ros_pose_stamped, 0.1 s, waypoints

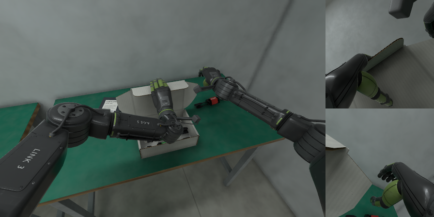R 735 -238 196, 59 3 -81, 81 5 59, 56, tips 15 11 124, 21 82 125, 4 83 125, -13 83 122, -27 85 109. L 631 -31 208, 83 13 -54, -53 -9 -84, 96, tips 15 12 123, 21 -104 125, 4 -106 125, -13 -107 122, -28 -105 102. Base. Head -3 44. Camera 106 -6 634, 71 -4 -70, -5 -100 0
right_pose: {position: {x: 0.7347, y: -0.2378, z: 0.1965}, orientation: {x: 0.652, y: 0.692, z: 0.225, w: 0.213}}
right_gripper: {position: 0.0562}
right_thumb: {thumb_x: 0.0149, thumb_y: 0.0112, thumb_z: 0.1244}
right_index: {index_x: 0.0210, index_y: 0.0820, index_z: 0.1253}
right_middle: {middle_x: 0.0039, middle_y: 0.0828, middle_z: 0.1252}
right_ring: {ring_x: -0.0125, ring_y: 0.0831, ring_z: 0.1217}
right_little: {little_x: -0.0272, little_y: 0.0852, little_z: 0.1090}
left_pose: {position: {x: 0.6312, y: -0.0308, z: 0.2080}, orientation: {x: -0.668, y: 0.568, z: -0.314, w: 0.363}}
left_gripper: {position: 0.0960}
left_thumb: {thumb_x: 0.0150, thumb_y: 0.0124, thumb_z: 0.1229}
left_index: {index_x: 0.0209, index_y: -0.1042, index_z: 0.1246}
left_middle: {middle_x: 0.0040, middle_y: -0.1059, middle_z: 0.1254}
left_ring: {ring_x: -0.0129, ring_y: -0.1067, ring_z: 0.1219}
left_little: {little_x: -0.0281, little_y: -0.1046, little_z: 0.1020}
base: {forward: 0.0000, left: 0.0000, turn_left: 0.000}
head: {pan: -0.051, tilt: 0.774}

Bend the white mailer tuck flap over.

right_pose: {position: {x: 0.7340, y: -0.2383, z: 0.1969}, orientation: {x: 0.651, y: 0.694, z: 0.223, w: 0.212}}
right_gripper: {position: 0.0555}
right_thumb: {thumb_x: 0.0150, thumb_y: 0.0110, thumb_z: 0.1244}
right_index: {index_x: 0.0210, index_y: 0.0815, index_z: 0.1252}
right_middle: {middle_x: 0.0038, middle_y: 0.0827, middle_z: 0.1251}
right_little: {little_x: -0.0272, little_y: 0.0865, little_z: 0.1090}
left_pose: {position: {x: 0.6242, y: -0.0303, z: 0.2434}, orientation: {x: -0.708, y: 0.606, z: -0.239, w: 0.274}}
left_thumb: {thumb_x: 0.0151, thumb_y: 0.0091, thumb_z: 0.1239}
left_index: {index_x: 0.0209, index_y: -0.1033, index_z: 0.1256}
left_middle: {middle_x: 0.0040, middle_y: -0.1029, middle_z: 0.1254}
left_ring: {ring_x: -0.0129, ring_y: -0.1037, ring_z: 0.1219}
left_little: {little_x: -0.0281, little_y: -0.1015, little_z: 0.1042}
base: {forward: 0.0001, left: 0.0004, turn_left: 0.000}
head: {pan: -0.048, tilt: 0.774}
